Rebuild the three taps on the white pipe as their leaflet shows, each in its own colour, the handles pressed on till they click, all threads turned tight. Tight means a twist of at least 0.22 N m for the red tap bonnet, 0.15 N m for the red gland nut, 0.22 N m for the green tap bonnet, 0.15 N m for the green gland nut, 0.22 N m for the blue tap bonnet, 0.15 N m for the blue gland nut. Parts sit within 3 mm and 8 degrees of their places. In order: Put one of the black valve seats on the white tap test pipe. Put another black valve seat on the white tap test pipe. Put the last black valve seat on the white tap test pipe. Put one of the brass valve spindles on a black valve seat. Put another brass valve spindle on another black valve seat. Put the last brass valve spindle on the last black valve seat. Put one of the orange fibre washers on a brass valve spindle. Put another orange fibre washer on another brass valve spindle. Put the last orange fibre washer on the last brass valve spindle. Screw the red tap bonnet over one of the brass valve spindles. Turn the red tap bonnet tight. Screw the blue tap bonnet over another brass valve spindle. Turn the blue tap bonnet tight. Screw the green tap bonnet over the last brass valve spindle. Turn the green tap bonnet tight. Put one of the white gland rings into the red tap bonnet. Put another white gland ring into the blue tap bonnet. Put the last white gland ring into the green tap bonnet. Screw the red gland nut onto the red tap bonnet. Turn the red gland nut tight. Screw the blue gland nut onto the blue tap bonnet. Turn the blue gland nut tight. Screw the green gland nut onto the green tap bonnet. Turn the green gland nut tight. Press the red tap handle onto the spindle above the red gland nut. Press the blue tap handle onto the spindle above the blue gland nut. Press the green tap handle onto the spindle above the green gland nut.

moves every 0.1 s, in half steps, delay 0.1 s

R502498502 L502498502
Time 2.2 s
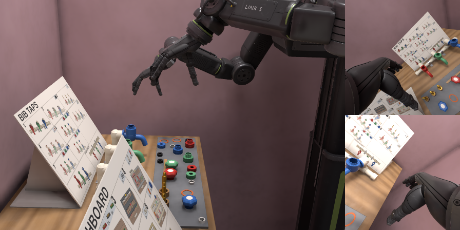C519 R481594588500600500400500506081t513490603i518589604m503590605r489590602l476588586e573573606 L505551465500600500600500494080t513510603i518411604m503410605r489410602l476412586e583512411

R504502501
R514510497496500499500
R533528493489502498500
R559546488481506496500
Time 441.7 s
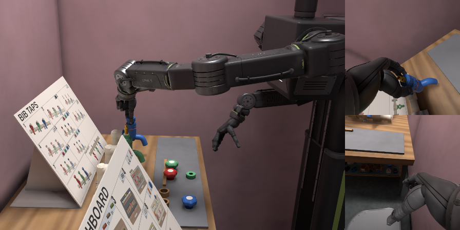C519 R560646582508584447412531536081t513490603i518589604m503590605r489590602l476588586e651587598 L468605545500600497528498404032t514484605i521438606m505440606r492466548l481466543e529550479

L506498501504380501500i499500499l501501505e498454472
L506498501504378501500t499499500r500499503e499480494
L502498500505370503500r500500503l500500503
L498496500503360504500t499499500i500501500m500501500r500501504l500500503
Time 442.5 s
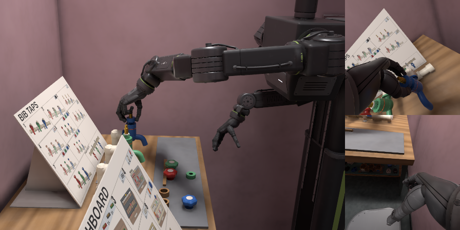C519 R560646582508584447412531536081t513490603i518589604m503590605r489590602l476588586e651587598 L469605545501600501598499517029t511483605i520441605m505441605r492467556l482467550e528544482

L504498499t502500500i500504500m500505500
L502498498498490500500i500504500m500501500
Li500502500m500499500
L504500499t502491499m500503499
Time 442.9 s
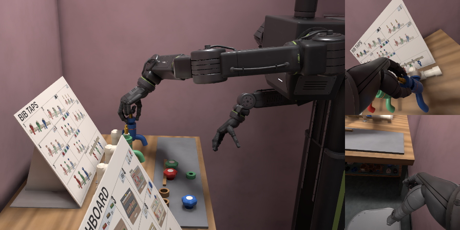C519 R560647582508584447412531536081t513490603i518589604m503590605r489590602l476588586e651587598 L469605545500600500593500536027t511484605i520444605m505444606r492467556l482467550e528546489

Lt502484497i499504499m500507498r500500498l500500498
L502500500500518500500t502487497m500506498l501500498
L502500500500560500500t502488497i499505498m500506497r500500497e496484450
L502500500500604498500t502487497i499506498m499507497l501499498
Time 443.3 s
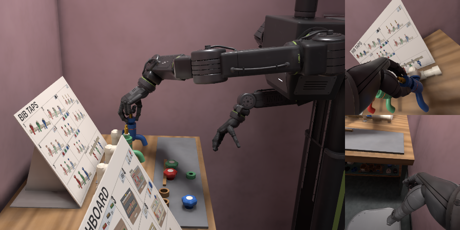C519 R560647582508584447412531536081t513490603i518589604m503590605r489590602l476588586e651587598 L469605545500600500595500532024t511481604i520444605m505444605r492467554l482467549e528546488

L504498499500632498500t502485496i499506498r500500498
L504498499502642498500t502483496i499507498m500508498r500500498l500500498e506492415
L504498499502640500500t502482495i499509498m500508497r500500498l500500498
L504498499502634502500t501483496m500509497r500500498
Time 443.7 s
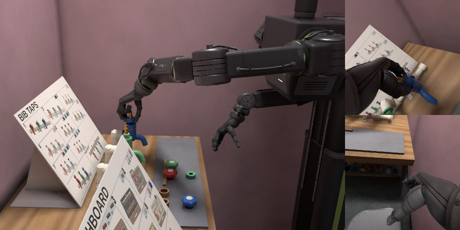C519 R560646582508584447412531536081t513490603i518589604m503590605r489590602l476588586e651587598 L469605546501600499596498473024t512480604i520443605m505444605r492467552l483466547e528544476

L502498500504630501500t501484496r500500498l500500498
L502498500504628501500r500500498
L502498500504624499500
L504498499504614499500
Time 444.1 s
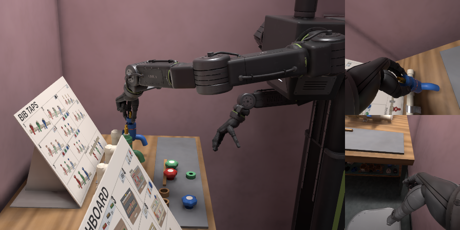C519 R560647582508584447412531536081t513490603i518589604m503590605r489590602l476588586e651587598 L469605546500600498545498410023t512480604i520443605m505444605r492467549l482467544e529548472

L504498499504604499500
L506498499504582499500t499484496r500499499l500499499
L506498499504550499500t499485496
Lt499493499i499505499m500504499
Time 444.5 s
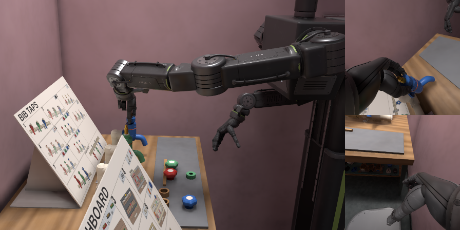C519 R560647582508584447412531536081t513490603i518589604m503590605r489590602l476588586e651587598 L469605546500600500491500400023t513480604i520443605m505444605r492466548l482466544e529552488

Lt501500500i500499500m500499500r500501501l500501501
L504498497498484500500t501501500i500498500r500501501l500501501e497498464
L502498498498454500500t501501500i500498500m500498500
L504500497498428500500t500501500i500498500m500498500
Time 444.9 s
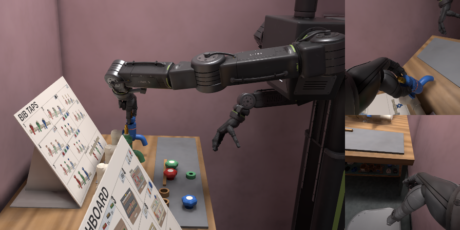C519 R560647582508584446412531536081t513490603i518589604m503590605r489590602l476588586e651587598 L469605546500600500490500401027t513482605i520441606m505442606r492467549l482467544e530551493

L504500497500408500500t500503500i500497500m500497500
L506498499502394502500i500497500m500497500e498460409
L506498501504384501500i500497500
L508500500504380501500i500499500m500498500r500500501l500500501e500456459
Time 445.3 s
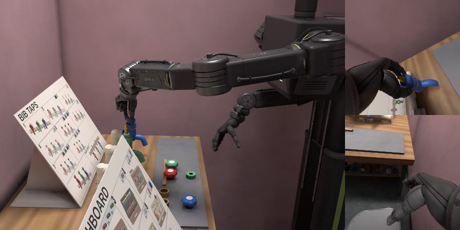C519 R560646582508584447412531536081t513490603i518589604m503590605r489590602l476588586e651587598 L468605545500600497540497409033t513484605i520438606m505439606r492467549l482467544e529549476

L506500501506376501500r500500503l501500503e500484488
L502498502504368501500t500499500l501501503
L498494502503360504500t500498500i500502500m500502500r500499506l500500505
L498494500501352504500t500494500i500506500m500506500
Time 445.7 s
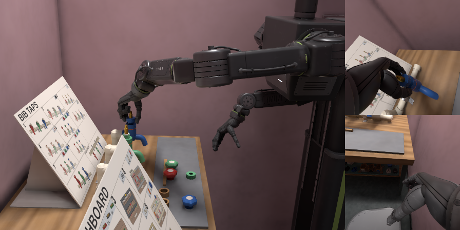C519 R560646582508584447412531536081t513490603i518589604m503590605r489590602l476588586e651587598 L469606545502600499590498456034t513484605i520437606m505438606r492467552l482467547e529544472

L498494500501352504500
L502496500499382504500t500495500i500506500m500506500e502510591
L502496500498428502500t501500500i500506500m500506500
Lt501497499i500502499m500502499
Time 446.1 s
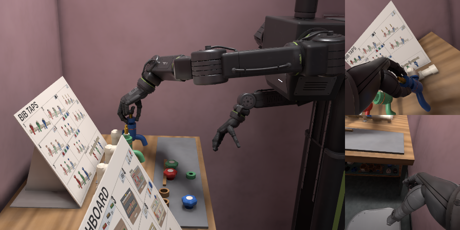C519 R560646582508584447412531536081t513490603i518589604m503590605r489590602l476588586e651587598 L469605545501600501597499523026t511482605i520443606m505443606r492466556l482467550e528546485

L504500499498488500500t502490498i499504499m500504498r500500499l501500499
Lt503482496i499506498m500506497r500500497l501500498
L504498499t503478494i499508497m500509496
Li499509497l500500498
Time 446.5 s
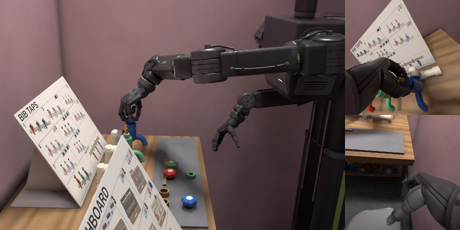C519 R560647582508584447412531536081t513490603i518589604m503590605r489590602l476588586e651587598 L469605545500600500593500537024t511481604i520444606m505444606r492466555l482467549e528546489

L502498500500514500500i498510497m500510496r499500498l500500498
L502498500500556500500t503481495i498509498r499500498
L502498500500600500500r500500498l500500498e498490419
L502498500500630498500
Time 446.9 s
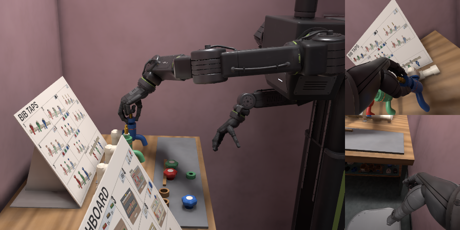C519 R560647582508584446412531536081t513490603i518589604m503590605r489590602l476588586e651587598 L469605546500600499598500522023t511480604i520444605m505445605r491466552l482467547e528546487

L504498499502642500500r500500498l500500498
L504498499502640500500
L504498499502636500500
L504498499502632502500i499511497r500499498l500499498
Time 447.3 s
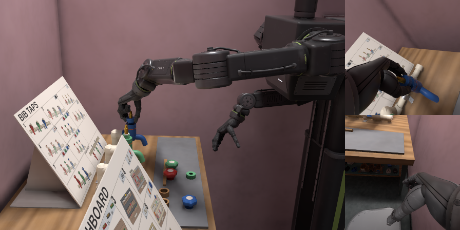C519 R560647582508584447412531536081t513490603i518589604m503590605r489590602l476588586e651587598 L469605546501600498585498448023t512480604i520444606m505444605r492466550l482467545e529545473

L502498500504630501500
L504498499504624501500
L504498499504614499500
L504498499504604499500t500482495r500499499l500499499
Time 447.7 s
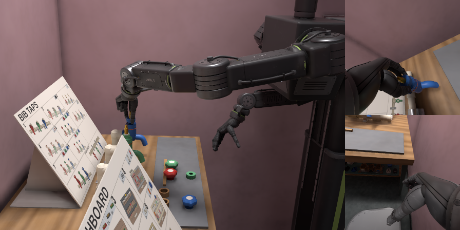C519 R560646582508584447412531536081t513490603i518589604m503590605r489590602l476588586e651587598 L469605546500600498530498405023t513480605i521444606m505444605r492465548l482466543e529551474

L506498499504584497500
L506498499504554499500e504480591
Lt500491498i499506498m500505498
Lt501500500i500499500m500501500r500501501l500501501
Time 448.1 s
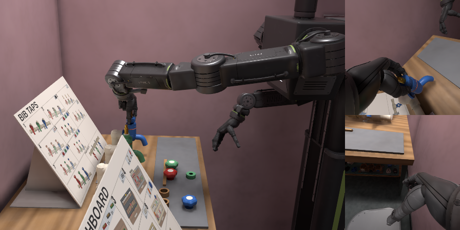C519 R560647582508584447412531536081t513490603i518589604m503590605r489590602l476588586e651587598 L469605546500600500487500401023t512480605i521444606m505444605r492465547l481465542e529552492

L504498497498486500500t501501500i500498500m500499500
L502498498498454500500t501501500i500498500m500499500
L502498498498428500500t501501500i500498500m500498500
L504498497500408502500t501502500i500497500m500497500
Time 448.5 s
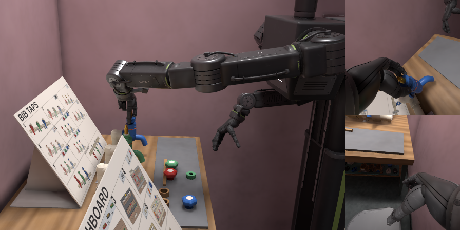C519 R560647582508584446412531536081t513490603i518589604m503590605r489590602l476588586e651587598 L469605546500600499498499400027t512482605i521441606m505442606r492466548l481466543e529551489

L504498499502394502500t501504500i499495500m500494500r500500502l501501502e500458408
L506498501504386501500t500502500i499496500m500496500r500501505l501501503
L506498501504384501500i499498500e498442468
L506498501504382501500i499500500l500501504e500474488
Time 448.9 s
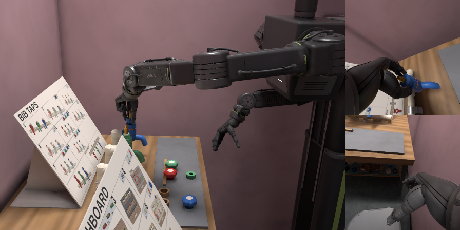C519 R560646582508584447412531536081t513490603i518589604m503590605r489590602l476588586e651587598 L469605545500600497554498416035t513484605i521437606m505437606r492466551l482467545e529545474

L504496501504374501500r500500502
L500496500503364504500r500500502l500500503
L498494500503356504500t500494500i500506500m500506500r500500502
L498494500501350506500
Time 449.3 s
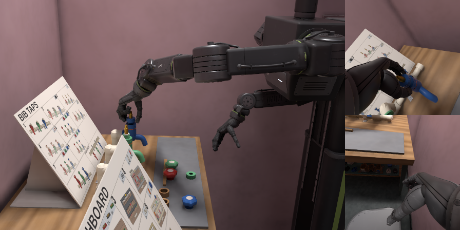C519 R560646582508584447412531536081t513490603i518589604m503590605r489590602l476588586e651587598 L469606545502600499596498471034t513484605i520437606m505437606r492467554l482467549e528542474

L500496500499374504500i500506500m500506500e503530595
L502496502498418502500t500500499i500507499m500507499
Li500506499m500506499
L504500499t502497499i500502499m500502499
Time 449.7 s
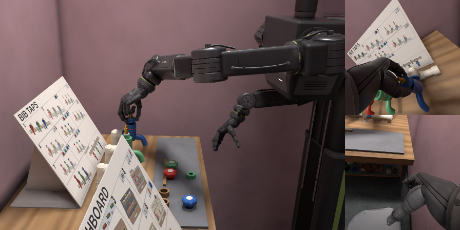C519 R560646582508584447412531536081t513490603i518589604m503590605r489590602l476588586e651587598 L469605545500600500594500534026t511483605i520444606m505444606r492467555l482467550e528545487

Lt503488498i499503499m500503498
Lt503481496i499505498m499506497r500500498l500500498
L504498499500506500500t503478495i499509498m499509497l501500498
L502498500500546500500t503480495r500500497
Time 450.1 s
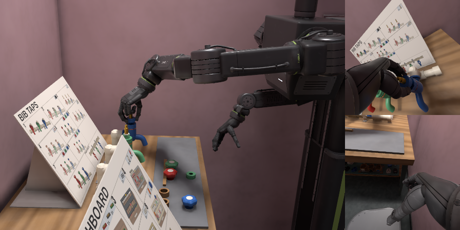C519 R560647582508584447412531536081t513490603i518589604m503590605r489590602l476588586e651587598 L469605545500600500593500537024t511482604i520444605m505444605r492467555l482467549e528546489

L502500500500592500500i499510497m500510496l501499498
L502500500500626500500r500500498l500500498e500490408
L504500499500642500500r500500498l500500498
L504498501502642500500
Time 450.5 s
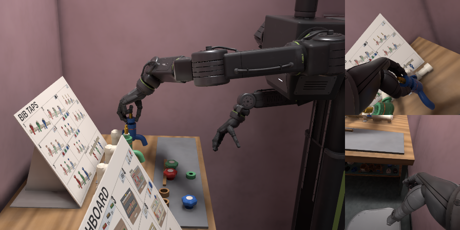C519 R560646582508584447412531536081t513490603i518589604m503590605r489590602l476588586e651587598 L469605545501600499599499489023t511481604i520445605m505445605r492467552l482467546e528545480

L504498501502636500500m500509497r500500498l500500498
L502498500502632500500
L502498500502630502500
L502498500504624501500t502482495i498511497m499510496r500499498l500499499
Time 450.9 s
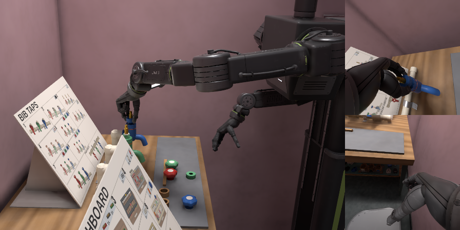C519 R560647582508584447412531536081t513490603i518589604m503590605r489590602l476588586e651587598 L469605546501600498563497423023t512480604i521444605m506444605r492467549l482467544e529546471

L504498499506614499500
L504498499504604499500
L506498499504590499500
L506498499504562499500r499499499l500499499
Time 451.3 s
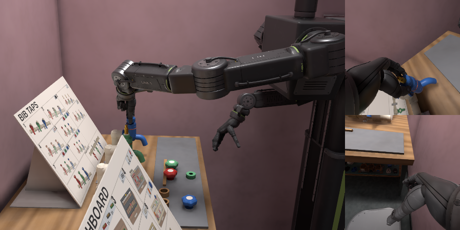C519 R560646582508584447412531536081t513490603i518589604m503590605r489590602l476588586e651587598 L469605546500600499505499400023t513480604i520443605m505445605r492466548l482466544e529553481

Lt499488497i499508498m500506498
L506498499t500497500i500502500m500501500r500500501l500500501
L504498497498494500500t500501500i500499500m500499500r501501501l500501501
L502498498498464500500t501501500i500498500m500499500e494502430
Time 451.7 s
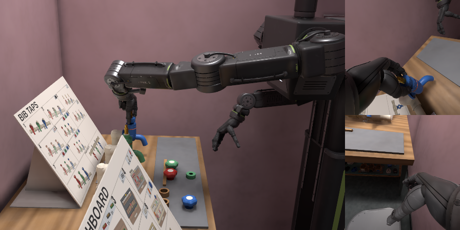C519 R560647582508584447412531536081t513490603i518589604m503590605r489590602l476588586e651587598 L469605546500600500485500401025t513481605i520443606m505444606r492465548l482465543e530551494

L502500498498436500500t500501500i500498500m500498500
L504500497500416500500t500502500i500497500m500498500
L505500497502400500500t500504500i500496500m500496500e500472398
L506498499504388499500t500503500
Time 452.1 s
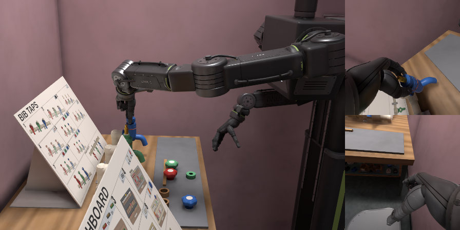C519 R560646582508584446412531536081t513490603i518589604m503590605r489590602l476588586e651587598 L468605545500600498519498402030t513483605i520440606m505442606r493466548l482466544e529551481

L508498500504380501500t500501500m500496500r500500501l500500501e498450449
L508498500504376501500t500499500r499500503l501501503e500476478
L504498501504372501500r499501503l500501503e499496506
L500496502505364503500r499499504
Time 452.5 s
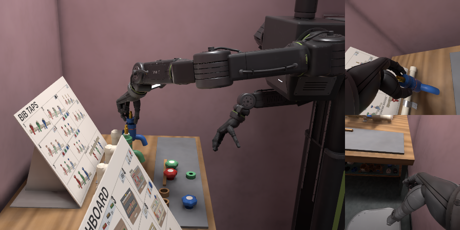C519 R560646582508584447412531536081t513490603i518589604m503590605r489590602l476588586e651587598 L469606545501600498576498435035t513485605i520437606m505437606r492466550l482467546e529545471

L498496502503356504500t500495500i500506500m500506500r500500505l500500504
L498496500501350504500t500495500e495502597
L500496500499366504500t500495500i500507500m500506500
L502496500499408504500t500500499i499507500m500506500
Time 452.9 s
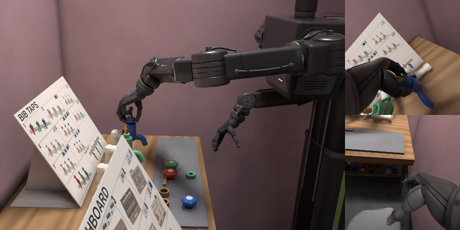C519 R560646582508584447412531536081t513490603i518589604m503590605r489590602l476588586e651587598 L469606545501600501600498508027t512482605i520442606m505442606r492466555l482467550e528546479

Lt501500500i499507500m500506500
L504498497498482500500t501495499i499503499m500502499
Lt502486498i499504498m500504497r500500498l500500499
Lt502479495i499507497m500507496l501500498
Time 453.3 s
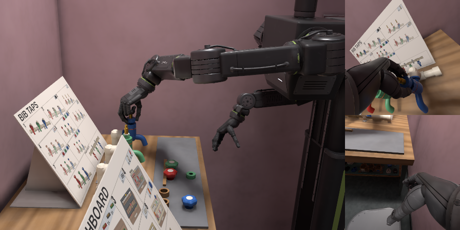C519 R560647582508584447412531536081t513490603i518589604m503590605r489590602l476588586e651587598 L469605545500600500593500537025t512483605i520445606m505445606r492466556l482467550e528546489

L504498499500502500500t502485497i499507498m500506497r500500497
L502498498500538500500l501500498e496492470
L502498498500584500500r500500498l500500498
L502498498500622498500t501486497i499508498m500507498r500500498l500500498e498484411
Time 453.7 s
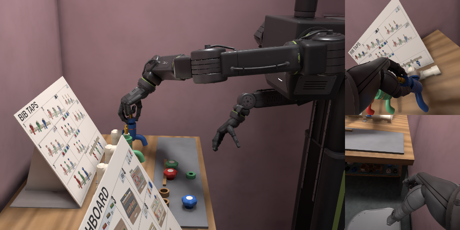C519 R560647582508584446412531536081t513490603i518589604m503590605r489590602l476588586e651587598 L469605546500600500596500528024t512481605i520445606m505444605r492467553l483467548e528546488

L504498499500640500500t501484496m500508497r500500498l500500498
L504498499502642500500t500482495i498510497r500500498
L504498499502638500500t500481495m500509497r500500498l500500498
L502496498502632500500t501482495r500500498
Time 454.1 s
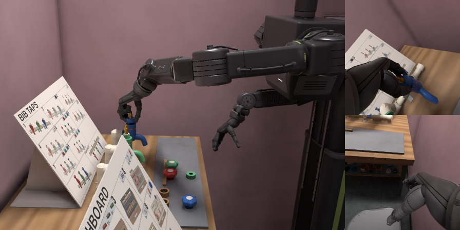C519 R560646582508584447412531536081t513490603i518589604m503590605r489590602l476588586e651587598 L469606546501600498589498454023t512480604i520444606m505444605r492467550l482467546e528544474

L502496498502630502500t501483495m500510496r500499498l500499498
L502496498504626501500
L502496498506618501500
L502496498506608499500
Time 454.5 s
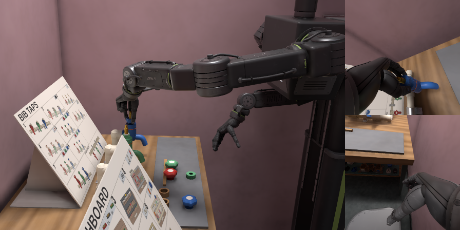C519 R560646582508584447412531536081t513490603i518589604m503590605r489590602l476588586e651587598 L469606546500600497537497407023t513480604i520443606m505444605r492466548l482466544e529549473

L502496498504596499500t499483495i499512496r499499499l500499499
L504496499504568499500
L506498499t498488497i499510498m500507498
Lt499496499i499503499m500502499r501500500
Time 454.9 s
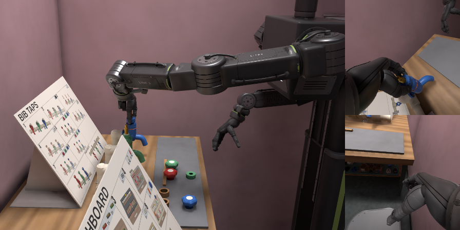C519 R560647582508584447412531536081t513490603i518589604m503590605r489590602l476588586e651587598 L469606546500600500489500401023t514479604i521444606m505444605r491465547l482465543e529552491

L504496497500498500500t501500500i499499500m500499500r501501501l500501501
L502498498498472500500t501501500i499498500m500499500
L502498498498442500500t501501500i499497500m500498500e496506399
L504498497500420500500t500502500i499497500m500498500
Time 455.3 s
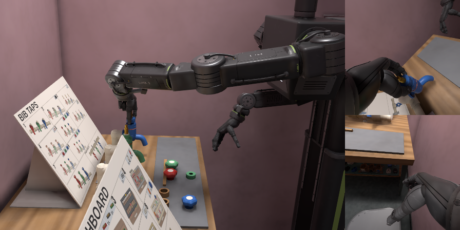C519 R560647582508584446412531536081t513490603i518589604m503590605r489590602l476588586e651587598 L469606546500600499489499401026t514481604i521442606m505442606r492466548l482466543e530552492

L505498497502402500500t500504500i499494500m500495500r500500501l501500501
L506498499504390501500t499503500i500496500r500500502l500500501
L506498501504382501500t499501500i500498500r499500504l501501504
L507498503504378501500t499500500i500501500l500501504e500476471
